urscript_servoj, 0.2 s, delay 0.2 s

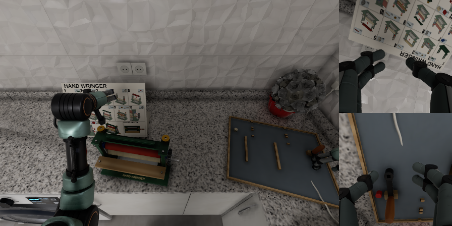R joints 15 55 53 53 -83 -105, 404 -676 91, 0 0 -100, 27 96 0, 55, tips 0 -37 145, 12 35 146, -12 36 146. L joints 15 2 126 -3 -89 -69, 585 266 324, 78 8 -62, -27 94 -22, 34, tips 0 26 145, 12 -25 147, -12 -25 147. Torso joints 898. Base. Head 0 49. Camera 126 4 757, 66 0 -75, 0 -100 0
servoj([0.2700, 0.9647, 0.9198, 0.9231, -1.4485, -1.8249]) # right
rq_move(143) # right
set_thumb([0.000, -0.037, 0.145]) # right
set_index([0.012, 0.035, 0.146]) # right
set_middle([-0.012, 0.036, 0.146]) # right
servoj([0.2534, 0.0386, 2.1961, -0.0512, -1.5495, -1.2033]) # left
rq_move(187) # left
set_thumb([0.000, 0.026, 0.145]) # left
set_index([0.012, -0.025, 0.147]) # left
set_middle([-0.012, -0.025, 0.147]) # left
set_torso([0.898])
set_base([0.000, 0.000, 0.0000])
set_head([0.0006, 0.8505])

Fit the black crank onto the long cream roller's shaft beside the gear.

servoj([0.1927, 1.0043, 1.0045, 0.9843, -1.4401, -1.7727]) # right
rq_move(141) # right
set_index([0.012, 0.036, 0.146]) # right
servoj([0.2368, 0.0852, 2.2238, -0.0117, -1.5555, -1.1701]) # left
rq_move(186) # left
set_base([0.026, -0.028, 0.0001])
set_head([-0.0016, 0.8496])
